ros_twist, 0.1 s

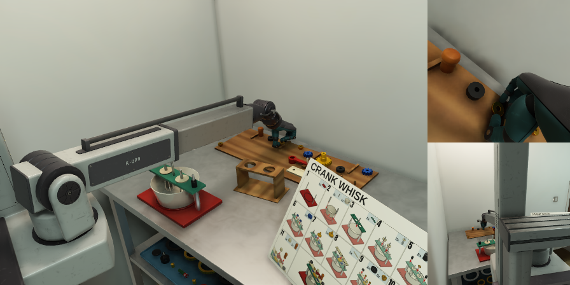R 926 222 865, 0 0 -100, 98 18 0, 10, tips 18 27 104, 18 68 105, 7 36 87, -8 31 78, -18 32 71. Base. Camera -20 -954 1701, 42 78 -47, 84 -53 -11

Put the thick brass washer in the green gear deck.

twist: {linear: {x: 0.000, y: 0.000, z: 0.000}, angular: {x: 0.00, y: 0.00, z: 0.00}}
gripper: {position: 0.006}
thumb: {thumb_x: -0.002, thumb_y: 0.014, thumb_z: 0.000}
index: {index_x: 0.011, index_y: -0.012, index_z: 0.000}
middle: {middle_x: 0.000, middle_y: 0.000, middle_z: 0.000}
ring: {ring_x: 0.000, ring_y: 0.000, ring_z: 0.000}
little: {little_x: 0.000, little_y: 0.000, little_z: 0.000}
cmd_vel: {linear: {x: 0.000, y: 0.000}, angular: {z: 0.00}}
